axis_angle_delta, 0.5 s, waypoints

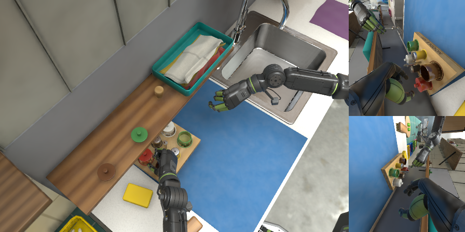R 632 -244 175, 75 3 -66, -4 100 0, 43, tips 15 18 125, 24 75 125, 6 76 125, -10 40 66, -21 39 60. L 679 73 122, 78 9 -61, -12 99 1, 21, tips 15 -22 124, 15 -72 125, 6 -43 74, -10 -41 66, -21 -39 60. Base. Camera 427 283 1038, 29 -38 -88, -79 -61 0

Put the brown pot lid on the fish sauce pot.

right position: 0.0 0.0 0.0; gripper: 4.3; thumb: 0.0 0.0 0.0; index: 0.0 0.0 0.0; middle: 0.0 0.0 0.0; ring: 0.0 0.0 -0.1; little: 0.0 0.0 0.0
left position: -3.5 2.5 3.0; rotation: -0.08 0.97 -0.22 0.1; thumb: 0.0 0.0 0.0; index: 0.0 0.0 0.0; middle: 0.0 0.0 0.0; ring: 0.0 0.0 -0.1; little: 0.0 0.0 0.0
base: 0.0 0.0 0.0
